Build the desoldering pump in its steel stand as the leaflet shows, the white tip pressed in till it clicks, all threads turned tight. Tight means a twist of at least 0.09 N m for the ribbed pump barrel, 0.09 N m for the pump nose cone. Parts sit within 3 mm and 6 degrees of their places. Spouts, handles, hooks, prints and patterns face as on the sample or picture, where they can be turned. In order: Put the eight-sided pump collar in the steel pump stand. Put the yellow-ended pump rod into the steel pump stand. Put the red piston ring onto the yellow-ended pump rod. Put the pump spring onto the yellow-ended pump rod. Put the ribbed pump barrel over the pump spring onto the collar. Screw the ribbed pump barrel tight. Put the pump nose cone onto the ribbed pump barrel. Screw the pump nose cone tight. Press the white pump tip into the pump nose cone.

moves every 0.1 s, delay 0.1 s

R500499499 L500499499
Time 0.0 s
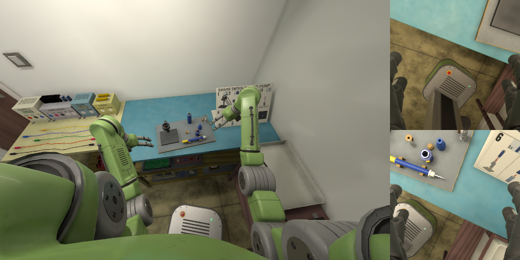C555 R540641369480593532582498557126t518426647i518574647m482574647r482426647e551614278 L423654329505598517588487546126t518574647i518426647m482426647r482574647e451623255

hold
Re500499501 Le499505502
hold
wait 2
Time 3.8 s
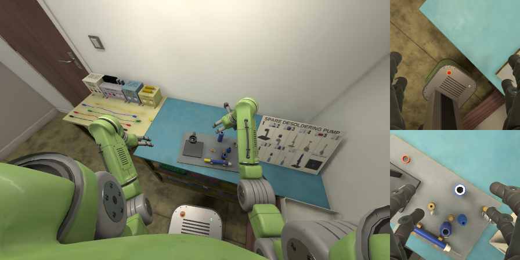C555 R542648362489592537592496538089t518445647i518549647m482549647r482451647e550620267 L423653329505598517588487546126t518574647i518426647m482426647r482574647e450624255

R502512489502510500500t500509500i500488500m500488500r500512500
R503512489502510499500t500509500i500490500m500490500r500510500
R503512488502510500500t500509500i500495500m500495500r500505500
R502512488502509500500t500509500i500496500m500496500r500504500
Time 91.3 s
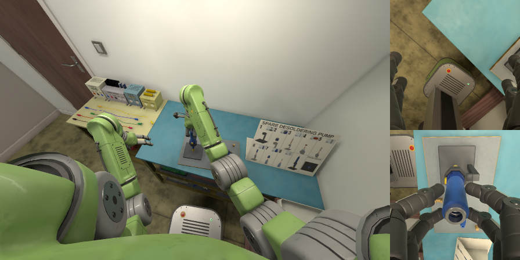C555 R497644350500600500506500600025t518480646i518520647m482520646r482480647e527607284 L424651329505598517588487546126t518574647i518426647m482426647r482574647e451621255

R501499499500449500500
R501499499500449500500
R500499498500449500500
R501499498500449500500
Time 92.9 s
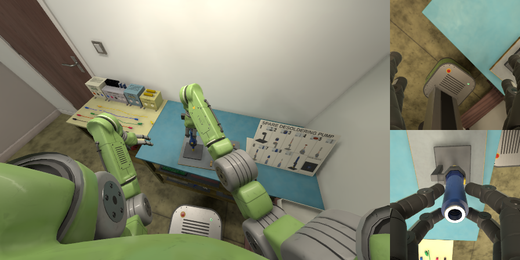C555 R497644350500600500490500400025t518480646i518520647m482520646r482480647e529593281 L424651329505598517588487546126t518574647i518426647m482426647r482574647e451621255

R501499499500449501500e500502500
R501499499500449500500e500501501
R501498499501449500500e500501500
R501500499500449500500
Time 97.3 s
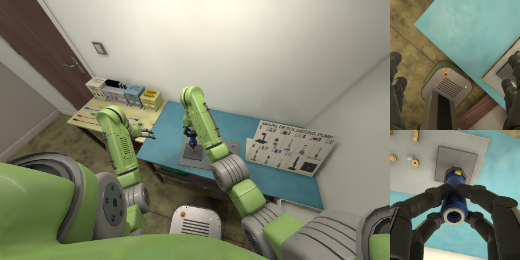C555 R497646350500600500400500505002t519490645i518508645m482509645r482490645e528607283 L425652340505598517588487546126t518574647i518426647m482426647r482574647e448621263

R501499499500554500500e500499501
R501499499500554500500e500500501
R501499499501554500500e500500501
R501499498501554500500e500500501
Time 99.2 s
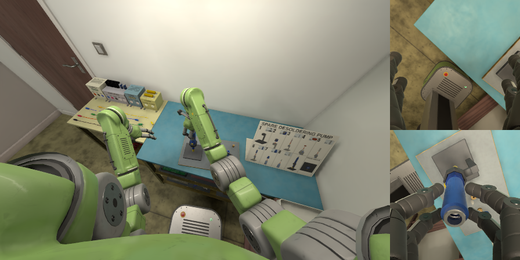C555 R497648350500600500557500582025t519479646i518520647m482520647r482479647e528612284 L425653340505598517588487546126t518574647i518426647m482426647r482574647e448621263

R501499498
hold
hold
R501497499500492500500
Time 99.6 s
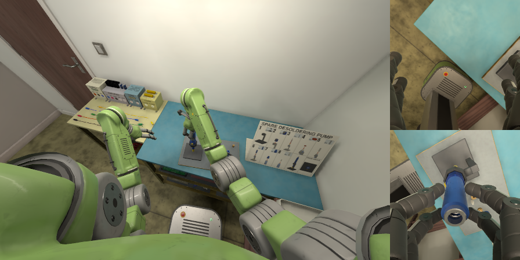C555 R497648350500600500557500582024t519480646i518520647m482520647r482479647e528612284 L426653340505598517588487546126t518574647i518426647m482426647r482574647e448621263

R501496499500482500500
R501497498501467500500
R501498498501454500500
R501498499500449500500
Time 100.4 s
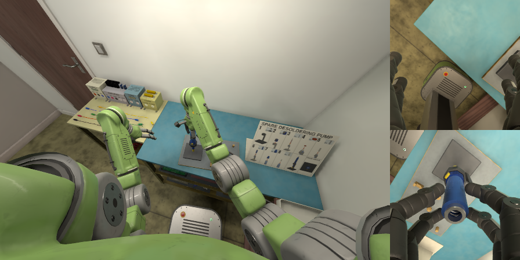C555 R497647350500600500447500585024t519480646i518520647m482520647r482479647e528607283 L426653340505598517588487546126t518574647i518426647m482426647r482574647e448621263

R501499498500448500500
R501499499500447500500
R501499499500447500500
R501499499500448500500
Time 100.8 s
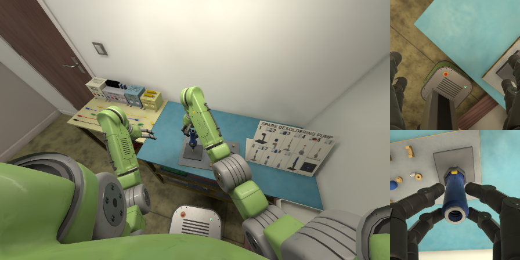C555 R497647350500600500402500521024t519480646i518520647m482520647r482479647e529603282 L426653340505598517588487546126t518574647i518426647m482426647r482574647e448621263

R501500499500448500500
R501499498500447500500
R501499498501447500500
R501499499501447500500
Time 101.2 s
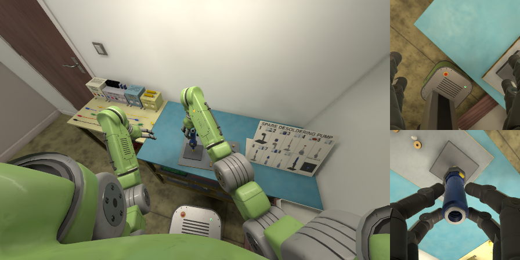C555 R497647350500600500417500444024t519480646i518520647m482520647r482479647e529600281 L426653340505598517588487546126t518574647i518426647m482426647r482574647e448621263

R501499499500448500500
R501499499500448500500
R500499499500447500500
R501499499500447500500e500496500
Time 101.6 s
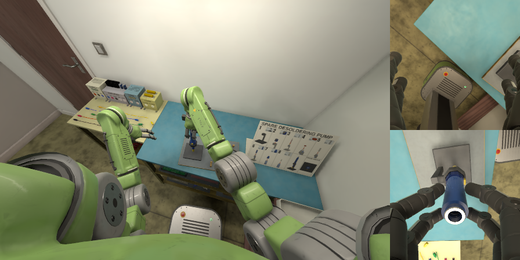C555 R497647350500600500482500402024t519480646i518520647m482520647r482479647e529596280 L426653340505598517588487546126t518574647i518426647m482426647r482574647e448621263

R501499498500448500500
R501499498501448500500e500499500
R501499499501447500500
R501499499500447500500e500502501 Le500499501
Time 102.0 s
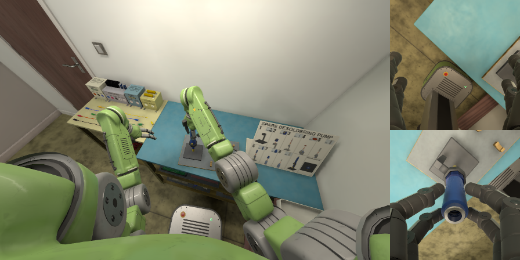C555 R497646350500600500558500418024t519480646i518520647m482520647r482479647e529594280 L426652340505598517588487546126t518574647i518426647m482426647r482574647e448621263

R501499499500448500500t500502500i500497500m500497500r500503500
R501500498500448500500t500504500i500495500m500495500r500505500e500502501 Le500499501
R501499499500451500500t500504500m500495500r500505500
R501500499500469500500t500504500i500495500m500495500r500505500
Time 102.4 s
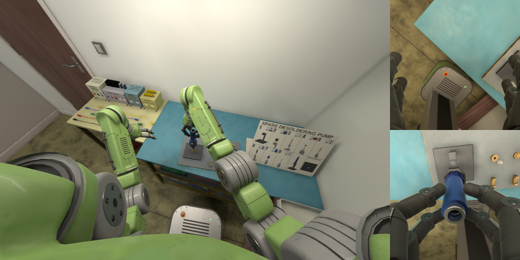C555 R497646350500600500599500483019t519483646i518517647m482518647r482482647e529593280 L426652340505598517588487546126t518574647i518426647m482426647r482574647e448620263

Rt500504500i500495500m500495500r500505500
R501499498t500504500m500495500r500505500
Rt500503499i500495498m500495498r500505498
R501499499500501500500t500506498i500491496m500490496r500509496
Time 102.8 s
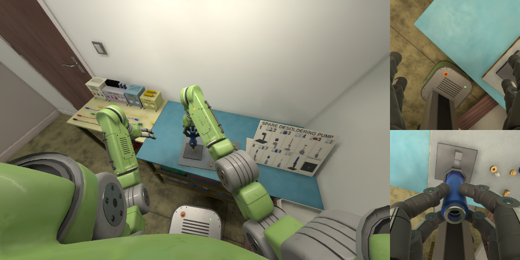C555 R497646350500600500600500502010t519487646i518513647m482513647r482487647e529592280 L426652340505598517588487546126t518574647i518426647m482426647r482574647e448620263

R501500499500508500500t500510496i500485493m500484493r500515493
R501501499500518500500t500511495i500483492m500483492r500517492
R501500498500532500500
R501499498501545500500
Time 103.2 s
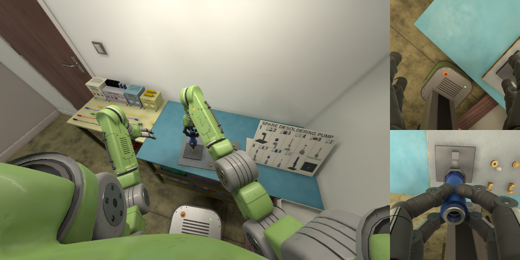C555 R497646350500600500598500482002t519491645i518508645m482508645r482491645e529593280 L426652340505598517588487546126t518574647i518426647m482426647r482574647e448620263

R501499499501551500500
R501499499500552501500
R501499499500552501500
R501499499500552500500
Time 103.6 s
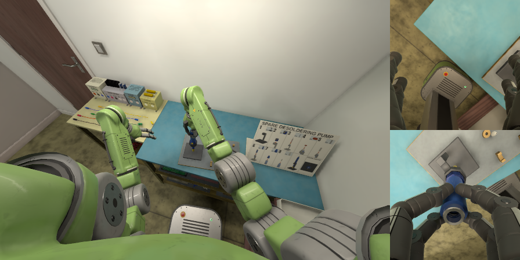C555 R497646350500600500558500419001t519491645i518508645m482507644r482491645e529598281 L426652340505598517588487546126t518574647i518426647m482426647r482574647e448620263

R501499499500552500500
R500499498500552500500
R501499498500552500500
R501499499500552500500
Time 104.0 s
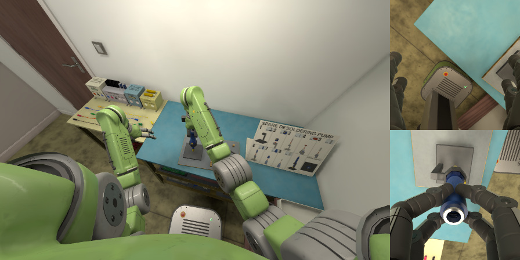C555 R497646350500600500484500401001t519491645i518508645m482507644r482491645e529602281 L426652340505598517588487546126t518574647i518426647m482426647r482574647e448620263

R501499499500552500500
R501499499500552500500
R501499499500552500500e500501502
R501499498500552500500
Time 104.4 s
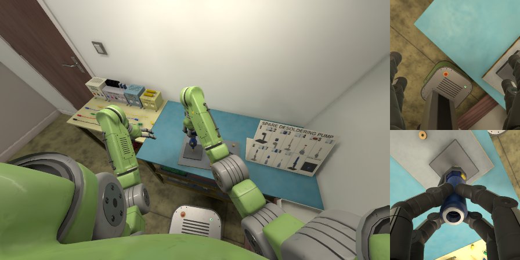C555 R497646350500600500418500442001t519491645i518508645m482507644r482491645e528607283 L426652340505598517588487546126t518574647i518426647m482426647r482574647e448620263

R501499498500552501500e500500502
R501499499500550501500e500498501 Le499503502
R501499499500537500500
R501500498500525500500
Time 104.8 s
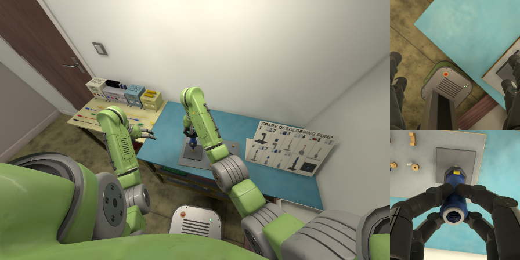C555 R497647350500600500401500513001t519491645i518508645m482507644r482491645e528607283 L426653340505598517588487546126t518574647i518426647m482426647r482574647e448621263

R501499499500519500500
R501499499500517500500e500497500 Le500501501
R501498498500513500500
R501498498500508500500
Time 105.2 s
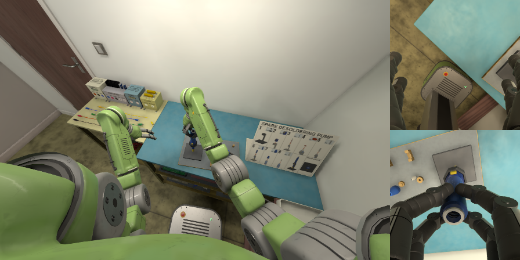C555 R497648350500600500409500541001t519491645i518508645m482507644r482491645e528608283 L426653340505598517588487546126t518574647i518426647m482426647r482574647e448622263

R501499498500506500500
R501499499500506500500
R501499499500506500500
R501499499501506500500
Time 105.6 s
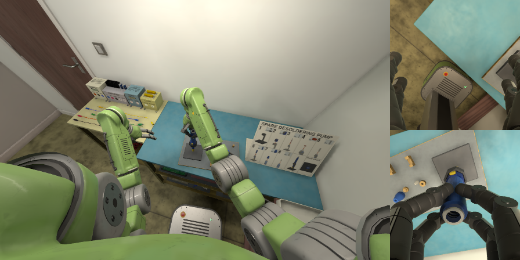C555 R497648350500600500413500550001t519491645i518508645m482507644r482491645e528608283 L426653340505598517588487546126t518574647i518426647m482426647r482574647e448622263

R501499499501511500500
R501499498500515500500
R501499498500512501500
R501499499500508500500
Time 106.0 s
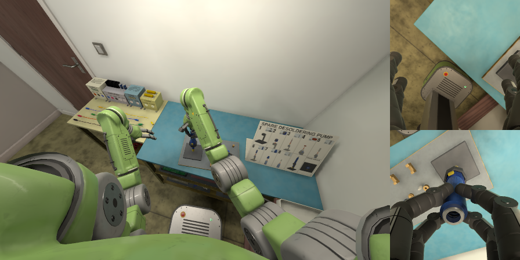C555 R497648350500600500423500564001t519491645i518508645m482507644r482491645e528609283 L426653340505598517588487546126t518574647i518426647m482426647r482574647e448622263

R501499499500507500500
R500499499500506500500
R501499498500505500500
R501499498500506500500
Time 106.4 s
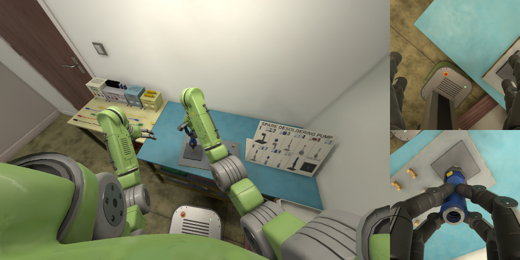C555 R497648350500600500430500571001t519491645i518508645m482507644r482491645e528610283 L426653340505598517588487546126t518574647i518426647m482426647r482574647e448622263

R501499499500511500500
R501499499500515500500
R501499498500513500500
R501499499500509500500
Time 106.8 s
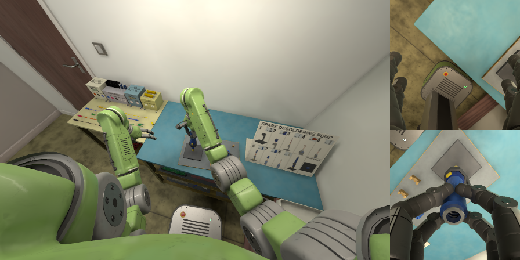C555 R497648350500600500443500582001t519491645i518508645m482507644r482491645e528610283 L426653340505598517588487546126t518574647i518426647m482426647r482574647e448622263

R501499499500506500500
R501499498501506500500
R501499498501506500500
R501498498500506501500
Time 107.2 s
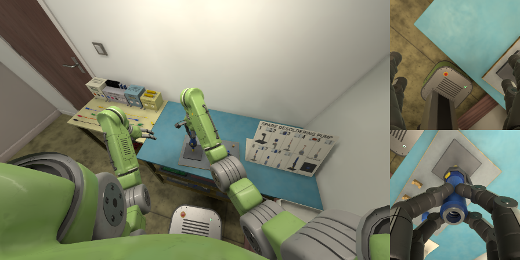C555 R497648350500600500452500588001t519491645i518508644m482507644r482491645e528611283 L426653340505598517588487546126t518574647i518426647m482426647r482574647e448622263

R501499499500499500500
hold
R501499498
hold
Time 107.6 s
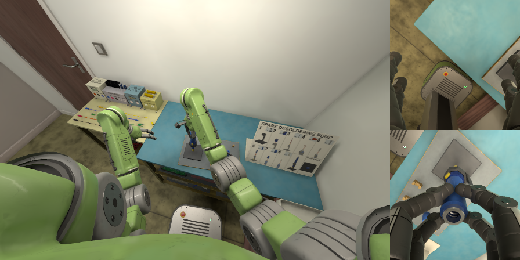C555 R497648350500600500452500588001t519491645i518508644m482507644r482491645e528611283 L426653340505598517588487546126t518574647i518426647m482426647r482574647e448622263

hold
R501499499500503500500
R500499499500507500500
R500499499500508500500
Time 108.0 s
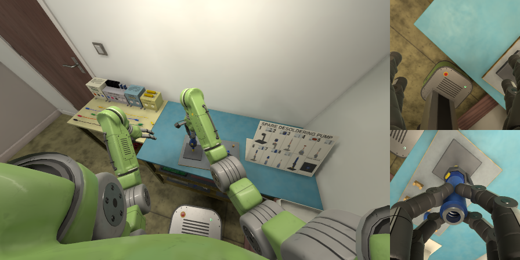C555 R497648350500600500455500589001t519491645i518508644m482507644r482491645e528611283 L426653340505598517588487546126t518574647i518426647m482426647r482574647e448622263

R501499499500507500500e500498501
R501499498500507500500
R501499498501507500500e501497499 Le500501501
hold
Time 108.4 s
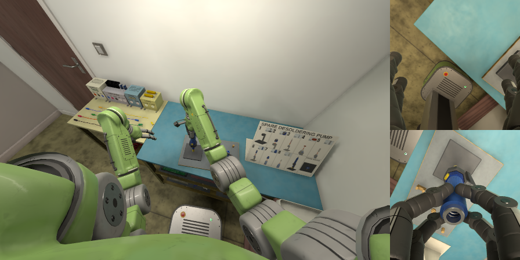C555 R497648350501600500465500594001t519491645i518508644m482507644r482491645e528612283 L426654340505598517588487546126t518574647i518426647m482426647r482574647e448622263

R501499498500502500500
hold
R501499499
R501499499500501501500
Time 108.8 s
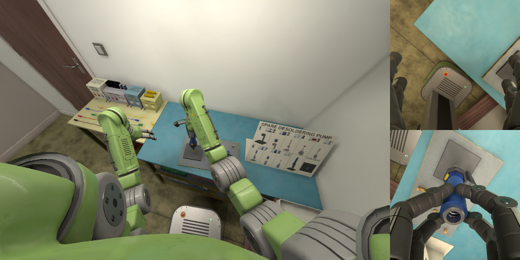C555 R497649350501600500467500595001t519491645i518508644m482507644r482491645e528611283 L426654340505598517588487546126t518574647i518426647m482426647r482574647e448623263

R501499499500508501500
R501499499500515500500
R501499499501518500500
R501499498501518500500
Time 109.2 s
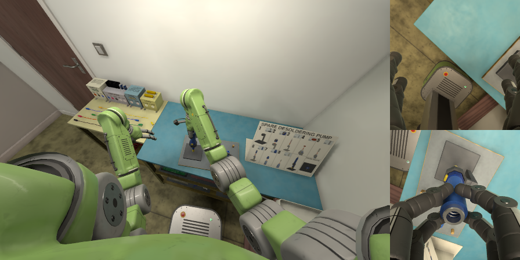C555 R497649350500600500481500598000t519491645i518508644m482507644r482491645e528612284 L426654340505598517588487546126t518574647i518426647m482426647r482574647e448623263

R501499498500517500500
R501499498500517500500
R501499499500496500500
R501499499
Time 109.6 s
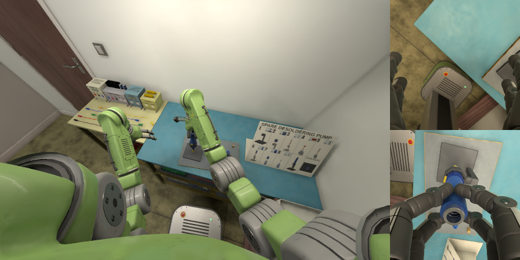C555 R497649350500600501503499600000t520491645i518507644m482508645r482491645e527613284 L426654340505598517588487546126t518574647i518426647m482426647r482574647e448623263

hold
hold
hold
R501499498501504500500
R501499498501507500500
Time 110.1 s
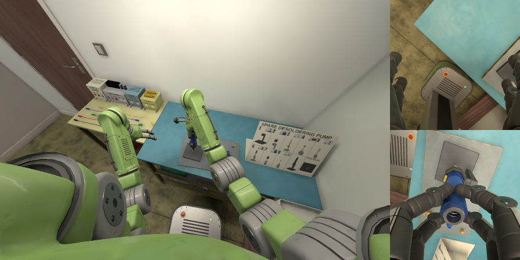C555 R497649350500600501494499600000t520491645i518508644m482507644r482491645e528613284 L426654340505598517588487546126t518574647i518426647m482426647r482574647e448623263

R501499498500507500500
R501499498500507500500e500497501
R501499499500508500500
R501499498500508500500
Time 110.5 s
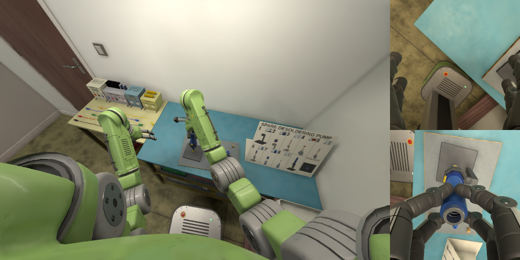C555 R497650350501600501505499600000t520491645i518507644m482508645r482492645e528614283 L426654340505598517588487546126t518574647i518426647m482426647r482574647e448623263

R501499498
hold
hold
R501500499t499507497i500489495m500488494r500512494e501498500 Le500501501
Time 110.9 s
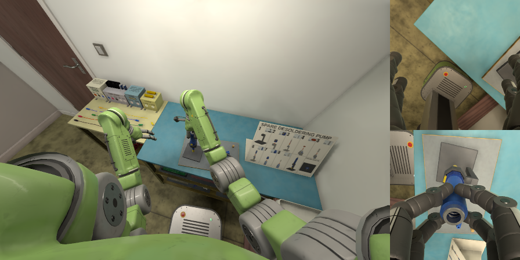C555 R497650350501600501510499600000t520491645i518507644m482508645r482492645e527613283 L426655340505598517588487546126t518574647i518426647m482426647r482574647e448623263

R501501499t499499499i500499498m500498498r500502498e500499500
Rt499491501i500510501m500510501r500491501e501500500 Le500502501
Rt499488502i500514503m500513502r500487502
Rt499488502i500516503m500514502r500486502
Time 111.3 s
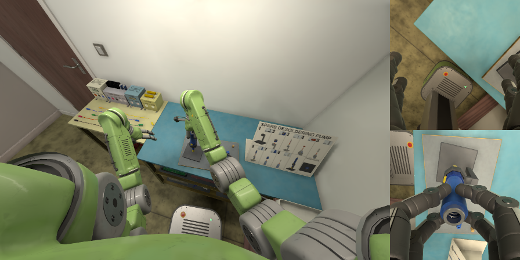C555 R497650350501600501510499599008t519486645i518510644m482512645r482489644e528613284 L426655340505598517588487546126t518574647i518426647m482426647r482574647e448624263

Rt500494501i500512502m500509502r500489502
Ri500504501m500503501r500496501
Rt500501500r500500501
R501498498i500498500m500499500r500502500
